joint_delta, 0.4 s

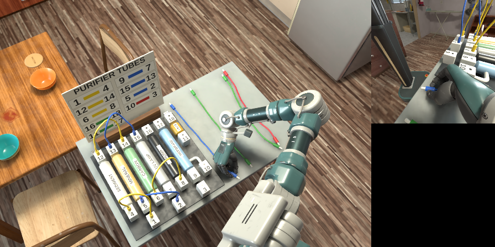R joints 20 90 -62 99 -46 71 103, 225 -343 815, -56 16 -81, 29 96 -1, 2, tips 16 34 124, 16 58 125, 6 44 66, -10 41 58, -21 40 53. Torso joints 690. Base. Camera 132 190 2092, 25 -43 -87, -87 -49 -1

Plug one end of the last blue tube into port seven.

R452579437584618348449498t500504499i500497499m500500503r499501502l500500502
